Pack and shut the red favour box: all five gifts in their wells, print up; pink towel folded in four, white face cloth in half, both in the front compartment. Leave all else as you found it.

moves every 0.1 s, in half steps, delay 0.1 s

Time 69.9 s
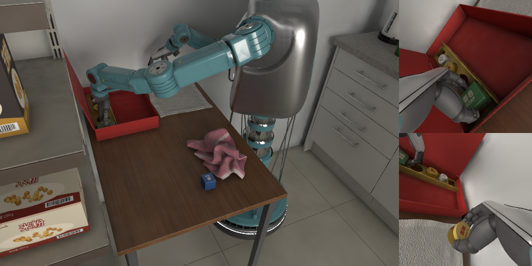C539 R459677577500600500403500526041t516517624i521573625m504573625e539658608 L410694504504592460537462415054t515488624i521419625m504418625e475623468

L500506497
hold
Li500497501
Lt500495501i500504501m500505500
Lt500495500i500505500
Lt500495500i500505500m500505500
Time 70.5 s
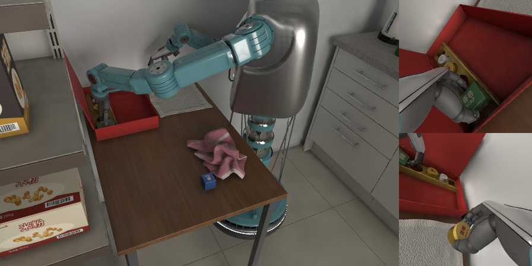C539 R460677577500600500403500526041t516517624i521573625m504573625e539658608 L410694505503592461537462415052t515487624i521421626m504419625e475623468

Lt500501500i500502500m500505500
Li501500500m500505500
Lt500496500i500502500m500501500
Lt501487499i500506499m500501499
Lt501480497i500511498m500503498
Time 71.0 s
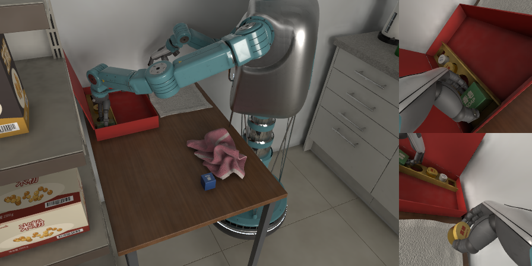C539 R459677577500600500403500526041t516517624i521573625m504573625e539658608 L410694505503592461537462415048t515488625i521424625m504425626e475623468

Lt501480497i500512498m500505499
Lt501480497i500513498m500507499
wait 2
Lt501480496
L500502497500500500500
L500498497506500501500
L501496494510500503500
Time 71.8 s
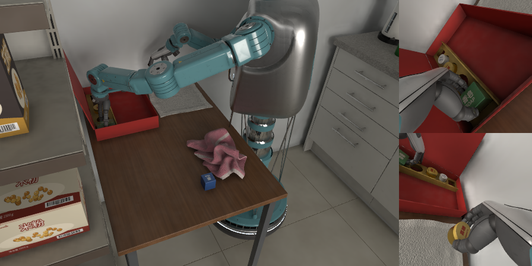C539 R459677577500600500403500526041t516517624i521573625m504573625e539658608 L410694504503592461537463415045t515485624i521425625m504425625e475623468

L501494494512500506500
Rt499514498i500491498 L502492496512500506500
L500492497512500503500
L500492497511500505500
L500496500508500504500
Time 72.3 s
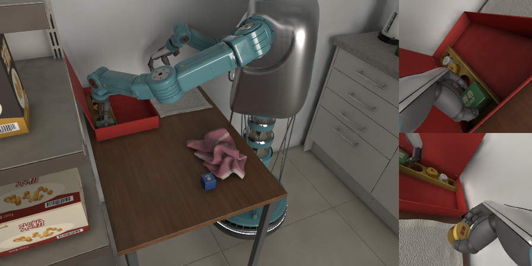C539 R459677577500600500403500526041t514517624i521572625m504573625e539658608 L410693504500596471538473412045t515484624i521425626m504424626e477624461

hold
Rt502514498 L500500503503500500500
L500500503
L500502503
L500506503
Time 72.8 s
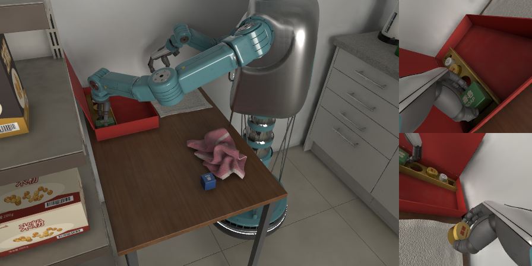C539 R459677577500600500403500526041t515517624i521572625m504573625e539658608 L410693504498597474539477411045t515485624i521425626m504424626e478624459

L500506500
L500506500
L500506500
L500506500
L500504500
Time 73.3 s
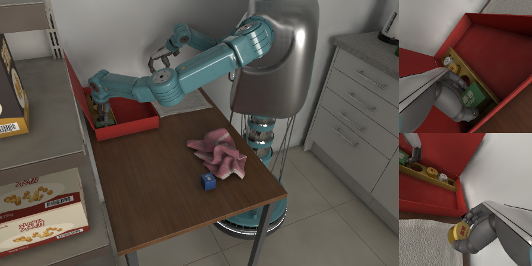C539 R459677577500600500403500526041t515517624i521572625m504573625e539658608 L410694504498597474539477411045t515485624i521425626m504425626e478625460

Rt503514498
hold
hold
Lt501490499i499506499m500503499
L501500502t500499500i500501500m500501500
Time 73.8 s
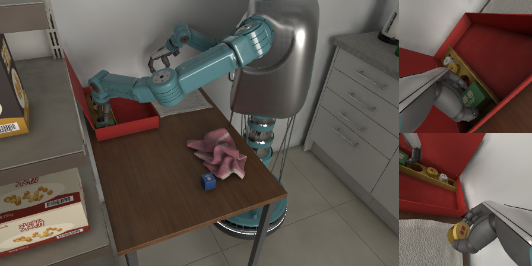C539 R459677577500600500403500526041t516517625i521573625m504573625e539658608 L410695504498597474539477411046t515486624i521425626m504425626e478625460

Lt500501500i500499500m500499500
Lt500501500i500498500m500498500
Lt500501500i500497500m500497500
Lt500502500i500497500m500497500
Lt500504500i500494500m500494500
Lt501503500
Lt501501500i500497500m500497500
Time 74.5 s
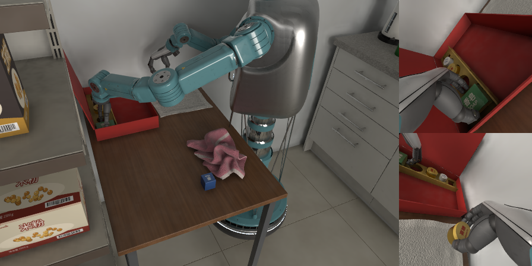C539 R459677577500600500403500526041t516517625i521573625m504573625e539658608 L411695504498597474539477411056t515490624i521420626m504419626e478625460

Lt500498500
L499498498
Lt500498500
L500492500
L501484502
Rt500514498 L501470504
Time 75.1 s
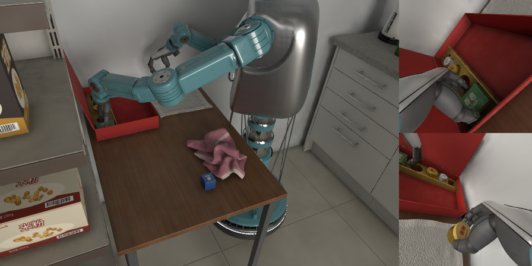C539 R459677577500600500403500526041t516517625i521573625m504573625e539658608 L410694504498597474539477411056t515489624i521418626m504418626e478625459

L502458506
L511448509
L527446510
L548448515
L570454518
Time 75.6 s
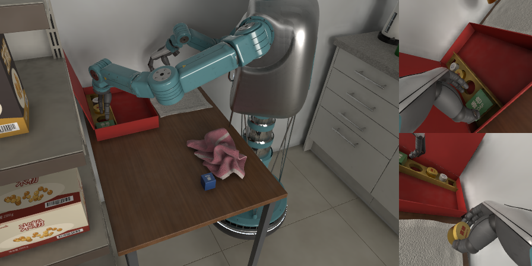C539 R459677577500600500403500526041t516517625i521573625m504573625e539658608 L413683506498597474539477411056t515489624i521418626m504418626e479621455

L576462519e519478454
L569470517
L548480512
L524492505
hold
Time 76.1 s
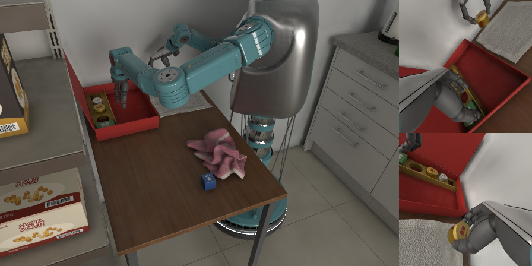C539 R460677577500600500403500526041t516517625i521573625m504573625e539658608 L430673510497597474539477411056t515489624i521418626m504418626e483616445

L500500500
hold
B500500501
B499502508
B497505522
B494509537
